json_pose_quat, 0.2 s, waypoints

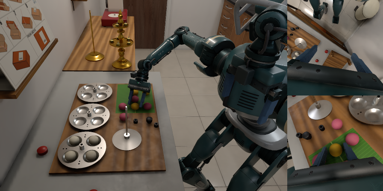R 370 -359 38, 47 48 -74, 70 -71 0, 52. L 309 170 391, 0 0 -100, 0 100 0, 110. Base. Camera 740 453 729, -37 -72 -58, -90 44 3
{"right": {"position": [0.370, -0.359, 0.038], "rotation": [0.139, -0.863, -0.355, -0.332], "gripper": 0.052}, "left": {"position": [0.309, 0.170, 0.391], "rotation": [0.000, 0.000, -1.000, 0.000], "gripper": 0.110}, "base": [0.000, 0.000, 0.000]}

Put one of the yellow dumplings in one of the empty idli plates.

{"right": {"position": [0.369, -0.360, 0.037], "gripper": 0.035}, "base": [-0.001, 0.000, 0.000]}
